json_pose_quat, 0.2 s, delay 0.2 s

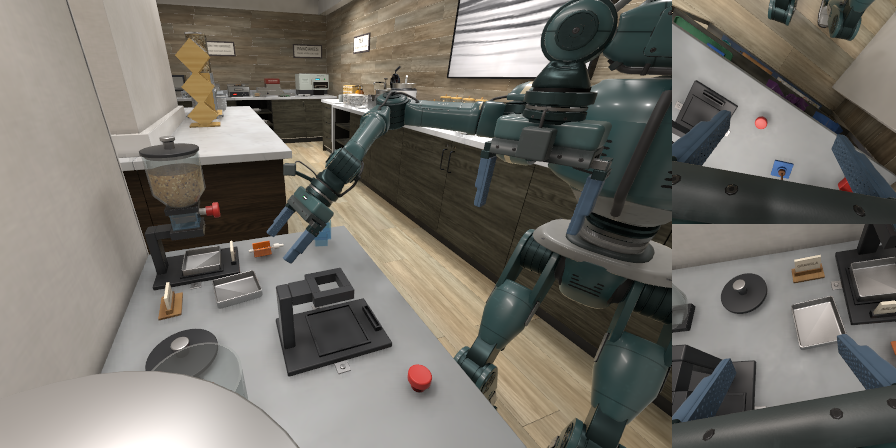R 581 -452 143, 68 -18 -71, -25 -97 1, 110. L 410 -74 296, 0 0 -100, 0 100 0, 110. Base. Camera 861 41 461, -59 -67 -44, -75 66 1
{"right": {"position": [0.581, -0.452, 0.143], "rotation": [0.051, 0.918, -0.115, 0.376], "gripper": 0.110}, "left": {"position": [0.410, -0.074, 0.296], "rotation": [0.000, 0.000, 1.000, 0.000], "gripper": 0.110}, "base": [0.000, 0.000, 0.000]}

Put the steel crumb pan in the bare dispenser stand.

{"right": {"position": [0.590, -0.459, 0.133], "rotation": [0.051, 0.918, -0.114, 0.376], "gripper": 0.070}, "left": {"position": [0.410, -0.074, 0.295]}}
